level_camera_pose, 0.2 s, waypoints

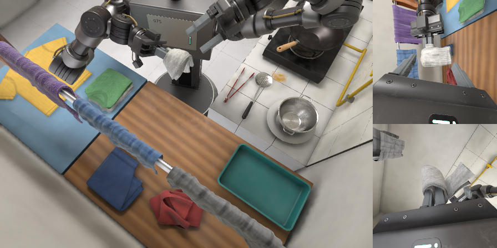R -39 540 425, 81 0 -58, 44 65 62, 4. L 30 515 475, -81 47 -35, 44 88 18, 90. Base. Camera 1751, -1 93 38, 100 1 0
R490635356581500442544565562004 L507629369419547465544588518090 B500500500

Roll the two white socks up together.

R490635356581500442544565562000 L506627367428554456546584529090
